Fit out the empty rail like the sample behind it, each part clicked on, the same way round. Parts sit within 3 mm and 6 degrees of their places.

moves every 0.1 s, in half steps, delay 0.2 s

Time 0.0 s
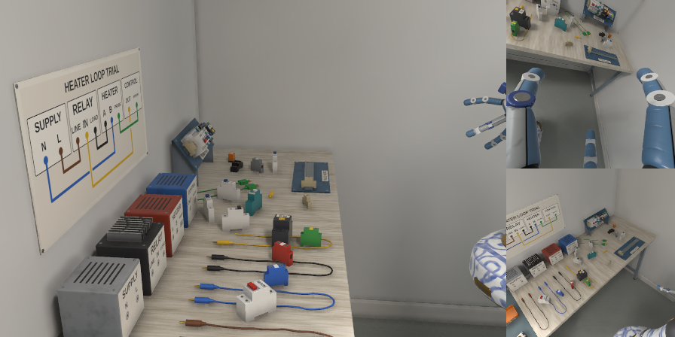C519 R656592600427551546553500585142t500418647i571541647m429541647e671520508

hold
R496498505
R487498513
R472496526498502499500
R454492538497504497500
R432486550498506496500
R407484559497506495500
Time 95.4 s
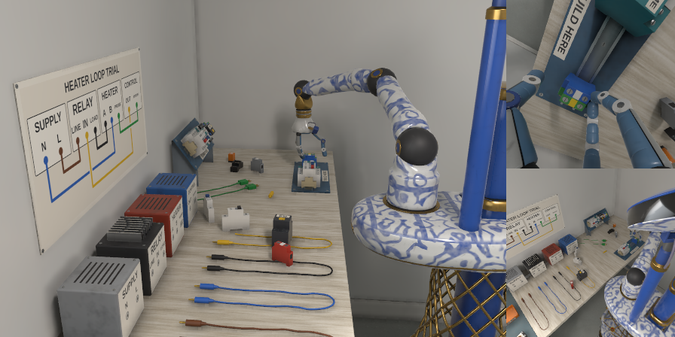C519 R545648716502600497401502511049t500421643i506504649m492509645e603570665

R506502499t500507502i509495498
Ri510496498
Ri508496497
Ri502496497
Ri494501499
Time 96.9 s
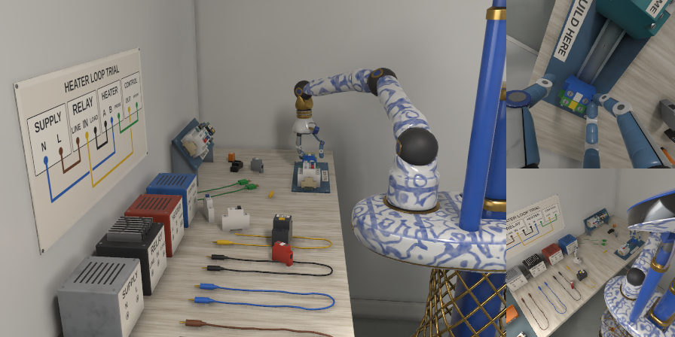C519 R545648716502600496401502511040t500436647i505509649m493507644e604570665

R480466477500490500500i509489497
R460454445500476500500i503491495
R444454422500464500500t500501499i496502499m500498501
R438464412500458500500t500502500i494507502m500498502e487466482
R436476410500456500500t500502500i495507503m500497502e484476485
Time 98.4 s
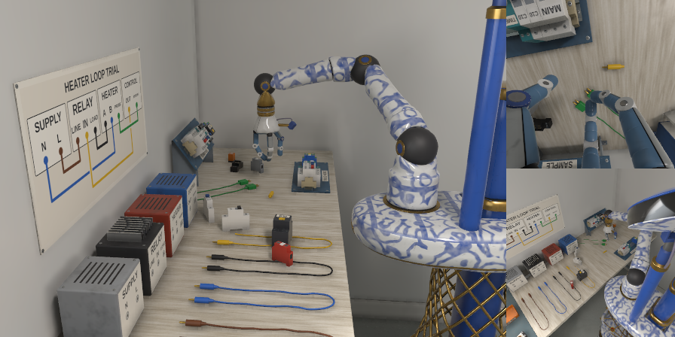C519 R503633655502600501437502423036t500438647i508503646m493505646e584559654

R435498409499456502500e438514476
R436500407499456502500e436516471
R436500407499454502500e434518467
R436500407499454502500e432520463
R436502407499456502500e431522458
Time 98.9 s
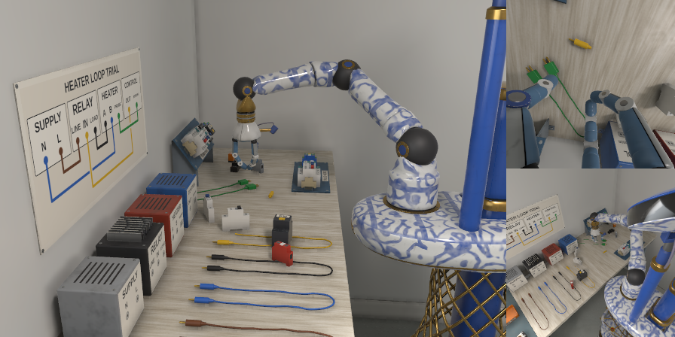C519 R488632634502600501469501405036t500438647i508503646m493505646e567562647

R434504406499456502500e429526451
R436508407500456503500e433526446
R436512407500456503500e434528439
R436514410499456502500e434534432
R446518423499464502500e445534441
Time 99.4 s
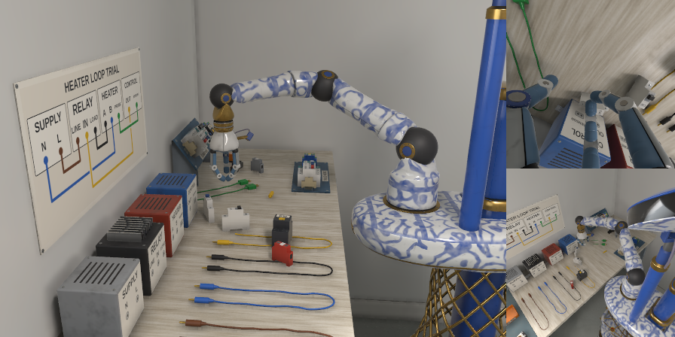C519 R471634609501600501509501400036t500438647i508503646m493505646e549569633

R464520448499476502500
R483514473500488503500
hold
hold
R500500503500500500500
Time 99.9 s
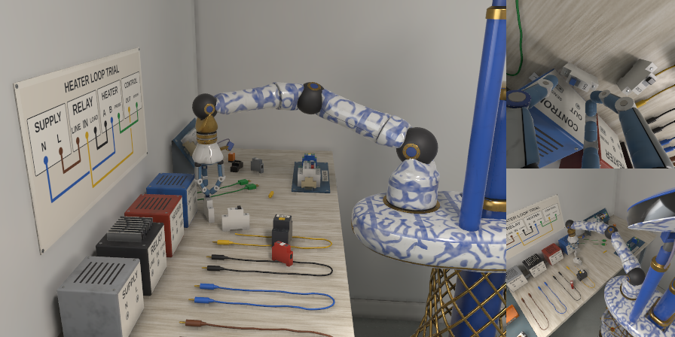C519 R463638597500600500529500404036t500438647i508504646m493505646e540575623

hold
hold
R501508498
R503520500
R503536500
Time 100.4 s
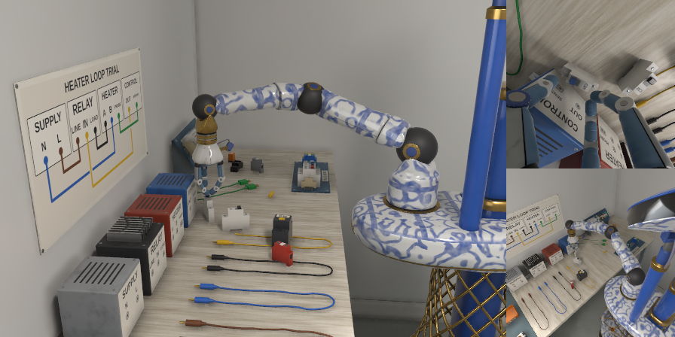C519 R463638597500600500529500404036t500438647i508503646m493505646e540575623

R503544500497498500500
R501540498
R500528500500500500500
R500514500
R501506498
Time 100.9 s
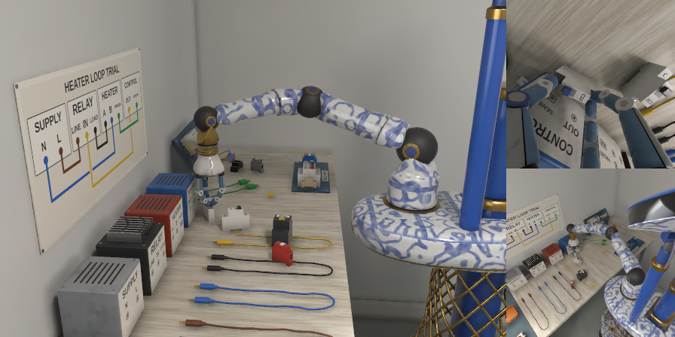C519 R463648597500600499529499404036t500438647i508504646m493505646e540579625

hold
Ri499501501m500499501
Rt500513500i490496493m508495494
Rt500519500i485494489m514492489
hold
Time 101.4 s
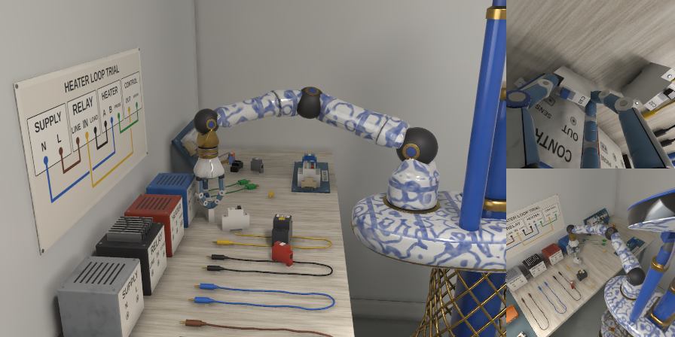C519 R464648597500600500529500404033t500441647i506503646m493503646e540579625

Rt500522498
Rt500529495
Rt500528495i488494491m512493491
hold
Ri488490490
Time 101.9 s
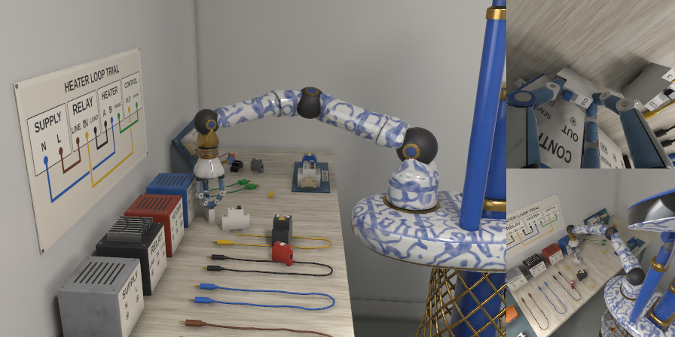C519 R463648597500600500529500404028t500451647i505507645m494507645e540579625

Ri488489490
hold
hold
R500484503
R505466509500504500500
R526446531500520500500e529470528
